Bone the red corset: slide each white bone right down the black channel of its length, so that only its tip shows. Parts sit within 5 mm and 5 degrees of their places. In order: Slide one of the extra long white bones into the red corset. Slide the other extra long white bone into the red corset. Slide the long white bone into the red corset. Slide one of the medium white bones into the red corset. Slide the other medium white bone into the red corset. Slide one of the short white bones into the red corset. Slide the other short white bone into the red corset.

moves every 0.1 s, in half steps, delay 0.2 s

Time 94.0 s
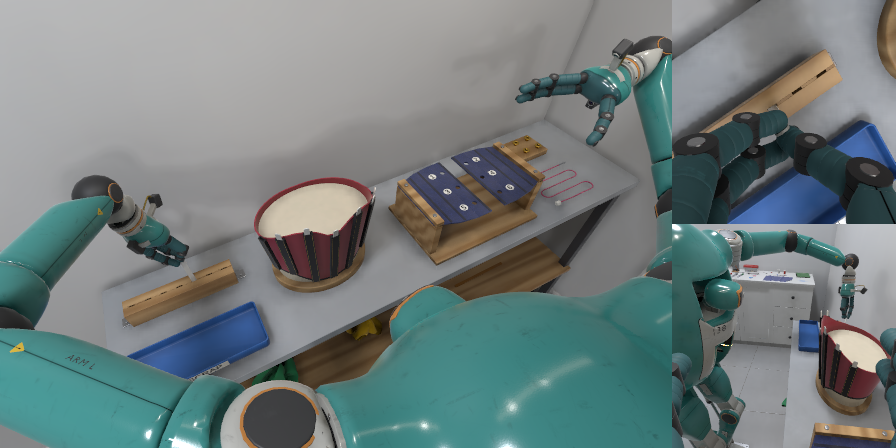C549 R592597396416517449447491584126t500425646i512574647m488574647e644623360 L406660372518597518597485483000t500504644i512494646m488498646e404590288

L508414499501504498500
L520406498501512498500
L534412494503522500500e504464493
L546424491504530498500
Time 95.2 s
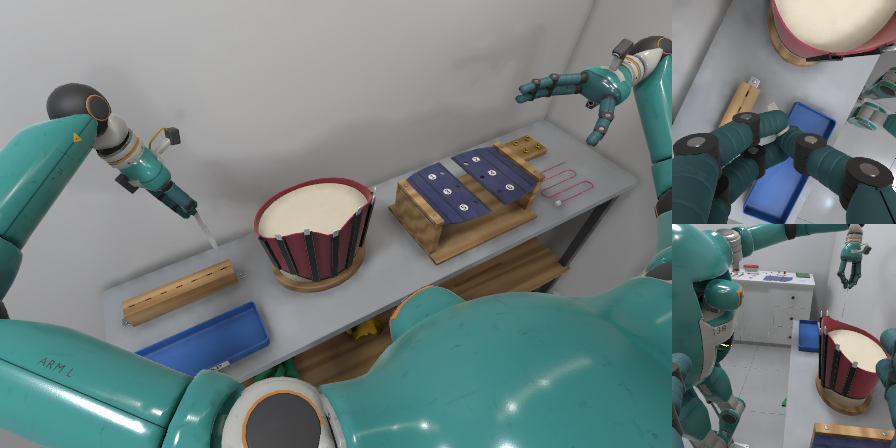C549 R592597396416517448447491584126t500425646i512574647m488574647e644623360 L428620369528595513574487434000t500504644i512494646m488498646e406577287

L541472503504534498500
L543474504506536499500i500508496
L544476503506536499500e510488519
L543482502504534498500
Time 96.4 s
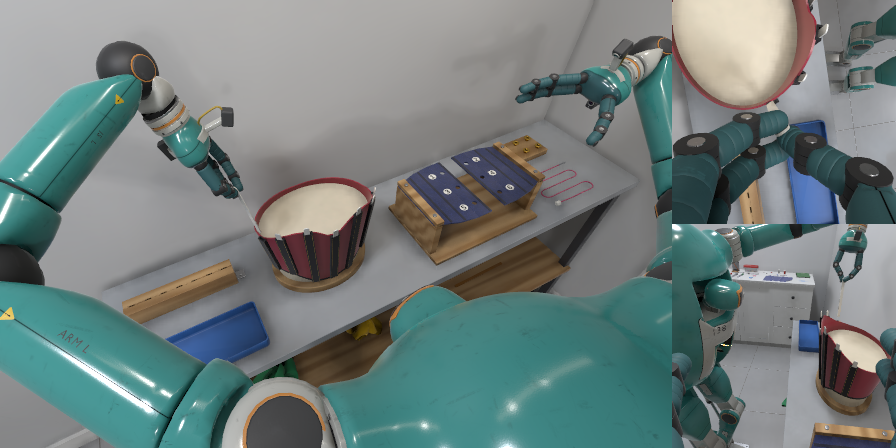C549 R592597396416517449447491584126t500425646i512574647m488574647e644623360 L449611369534594502526493404000t500504645i512495646m488498646e410575298

L501508496500498500500
L502514491502496501500
L501512493502494501500
L503508497
L501510498
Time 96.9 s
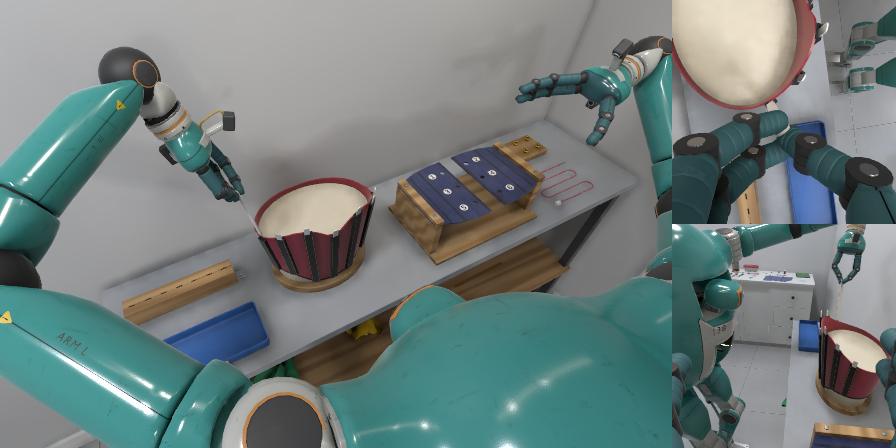C549 R592597396416517449447491584126t500425646i512574647m488574647e644623360 L449612368534594503527494404000t500504645i512495646m488498646e409575296

L502514501i500507497
L502516501
L502516501
hold
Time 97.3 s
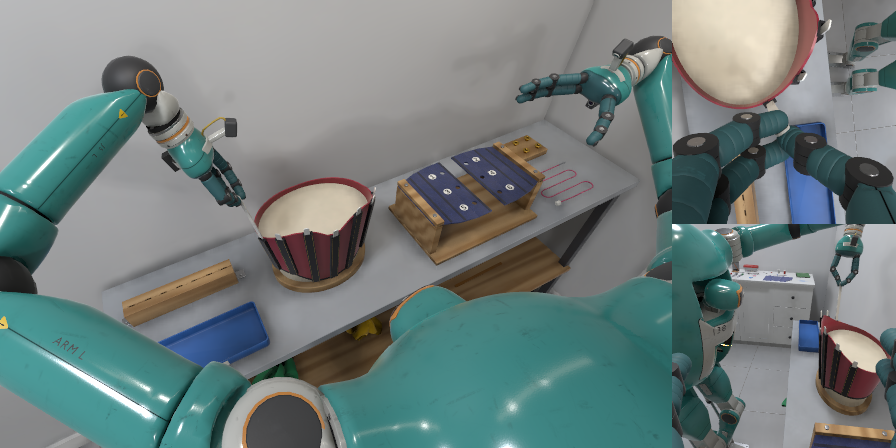C549 R592597396416517449447491584126t500425646i512574647m488574647e644623360 L449615368533594504529494404000t500504645i512495646m488498646e409576295

Li500508497
hold
hold
L502510501m500508496
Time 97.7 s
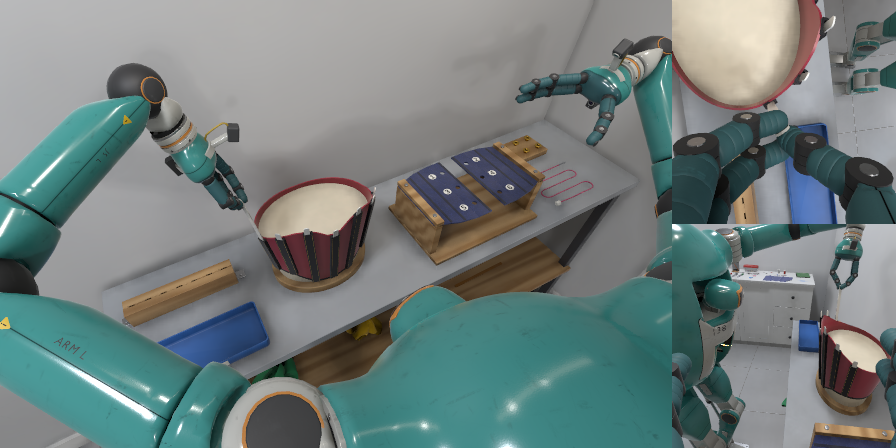C549 R592597396416517449447491584126t500425646i512574647m488574647e644623360 L450617368533594504529494404000t500504645i512494646m488498646e408577295

L503522503t500490495
L503536503
L505544504
L506552505
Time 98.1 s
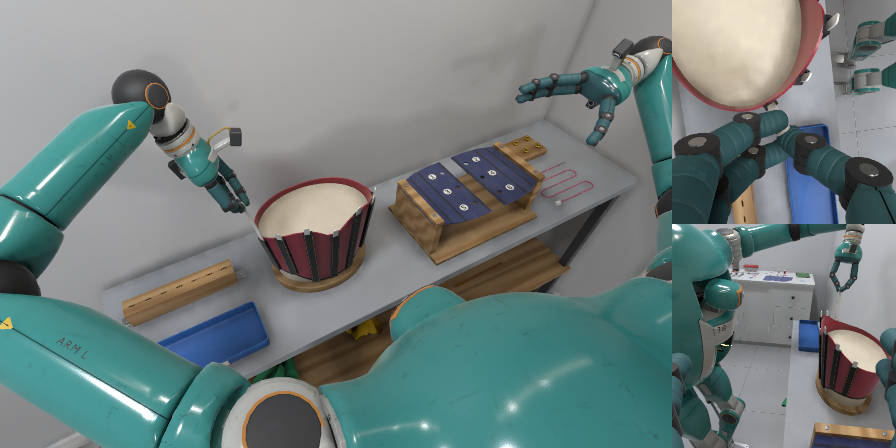C549 R592597396416517449447491584126t500425646i512574647m488574647e644623360 L450620368533594504529494404000t500504645i512494646m488498646e408578296

L506558505
L505560507
L505558507e501516506
L505552504
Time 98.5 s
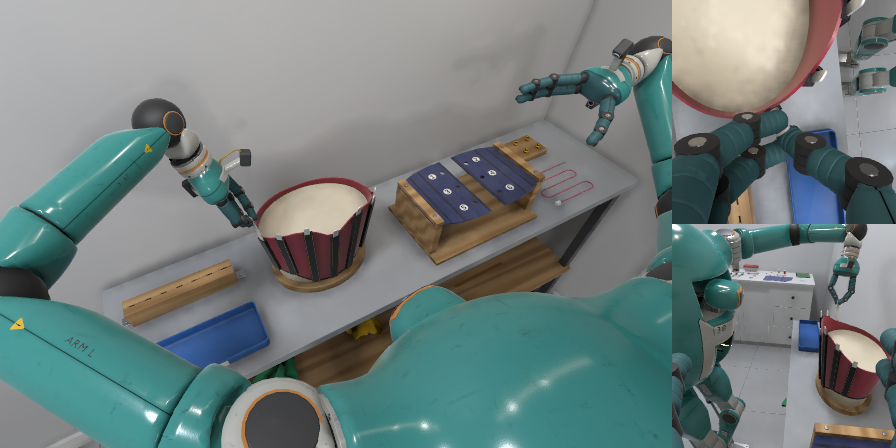C549 R592597396416517449447491584126t500425646i512574647m488574647e644623360 L451632370533594504529494404000t500504645i512494646m488498646e408582296

L505542504
L504534501i500508496
L503524503
L502514501
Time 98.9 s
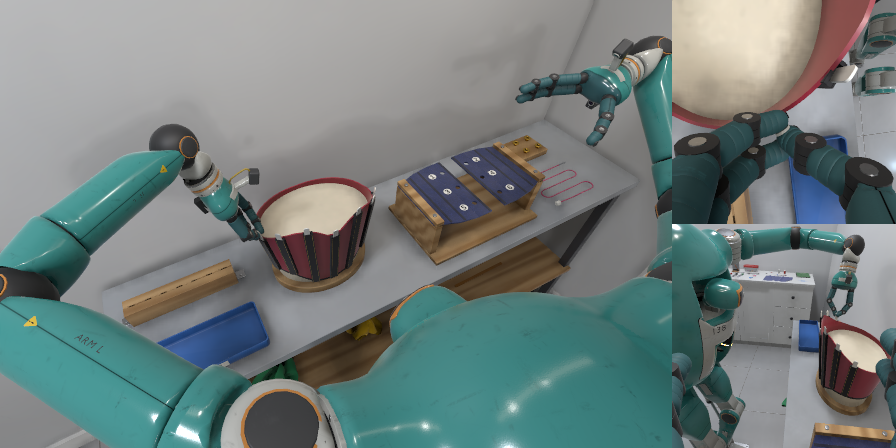C549 R592597396416517448447491584126t500425646i512574647m488574647e644623360 L452643371534594504529494404000t500504645i512494646m488498646e408586298

L500508500
L500508500i500507497
hold
hold
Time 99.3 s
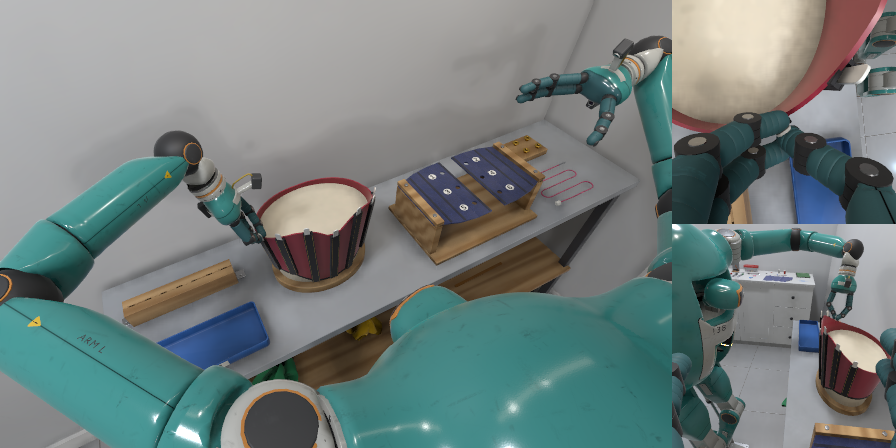C549 R592597396416517449447491584126t500425646i512574647m488574647e644623360 L453645371534594505529494404000t500504645i512495645m488498646e408588298

L500504500t500493496i500505498m500506497
L498502499t500498499i500502499m500502499
L500498497t500501500i500499500m500499500
L500494497t500502500i500498500m500498500
L499486494t500503500i500497500m500497500
L498474493t500504500i500496500m500496500
L499458489t500514500i500486500m500487500
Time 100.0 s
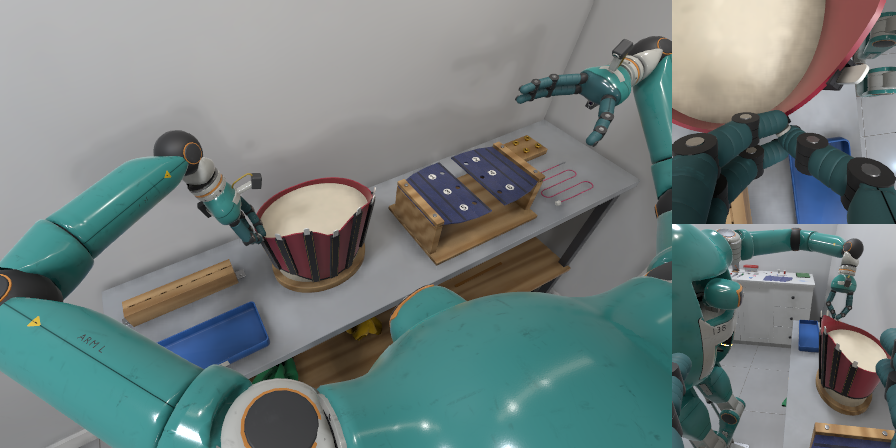C549 R592597396416517449447491584126t500425646i512574647m488574647e644623360 L453644371534594504529494404000t500505645i512494646m488496646e408588298

L504446485t500521501i500481500m500479501
L508430481t500524501i500473500m500479501
L512420476t500518500i500482500m500480500
L519416474i500491501e501460486
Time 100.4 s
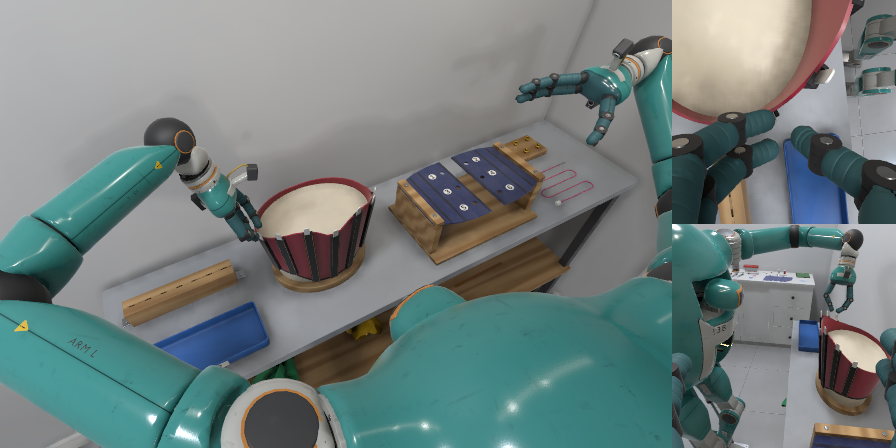C549 R592597396416517449447491584126t500425646i512574647m488574647e644623360 L453636368533594504529494404016t500517645i512482646m488486646e407584296

L520420473
L518432476
L512442482
L509462486
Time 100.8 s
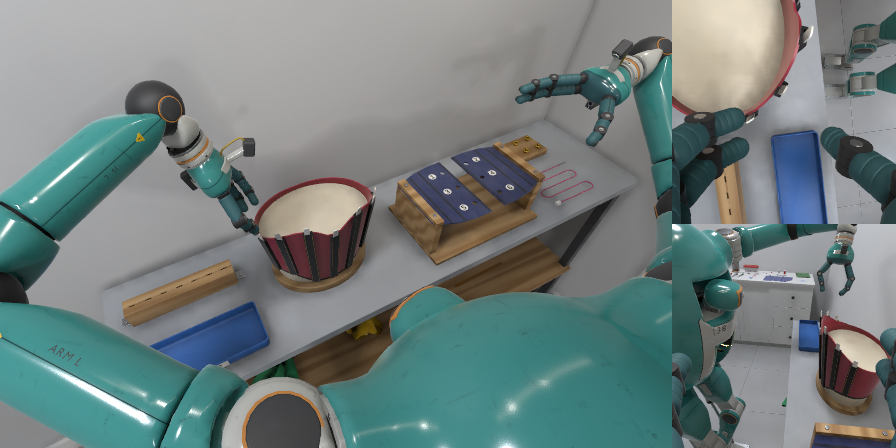C549 R592597396416517448447491584126t500425646i512574647m488574647e644624360 L456618362533594504529494404051t500535645i512465647m488467647e407576292

L506476492
hold
L500496500
hold
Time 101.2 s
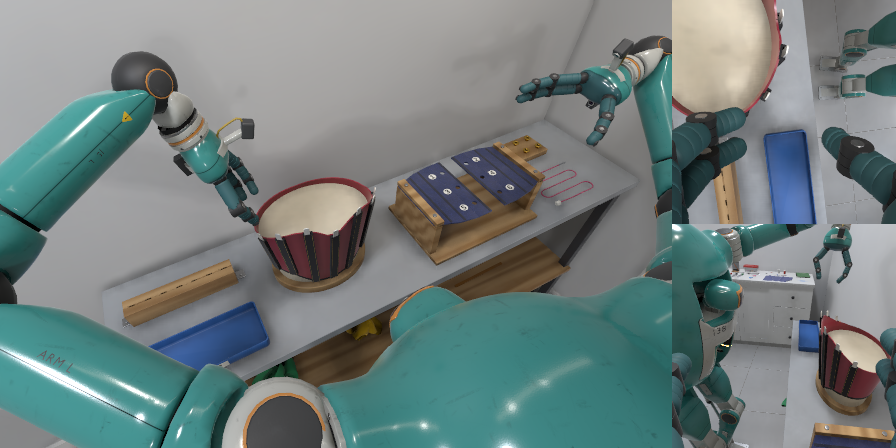C549 R592597396416517449447491584126t500425646i512574647m488574647e644623360 L458609359533594504529494404052t500535645i512466647m488466646e408573291

L500500500
hold
hold
hold
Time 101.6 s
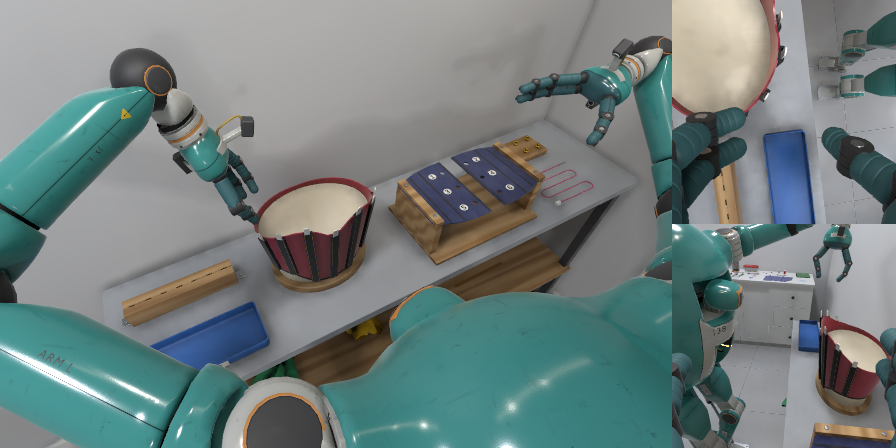C549 R592597396416517449447491584126t500425646i512574647m488574647e644623360 L458608359533594504529494404052t500535645i512466647m488466646e408573291

hold
hold
hold
hold
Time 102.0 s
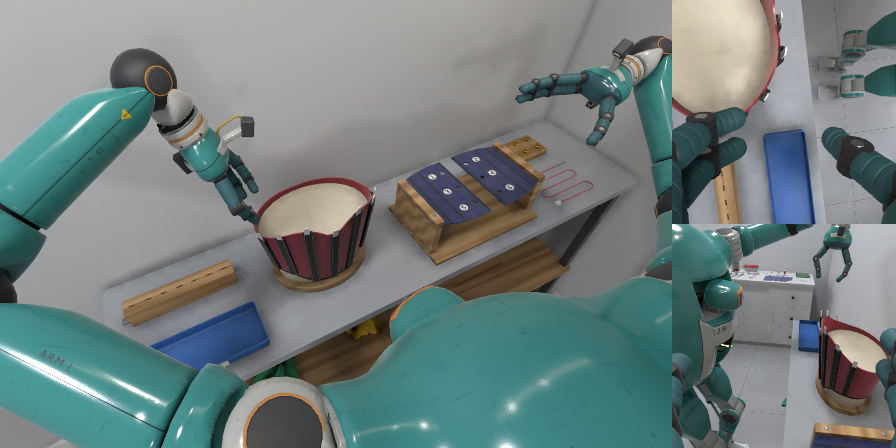C549 R592597396416517449447491584126t500425646i512574647m488574647e644623360 L458608359533594504529494404052t500535645i512466647m488466646e408573291

done
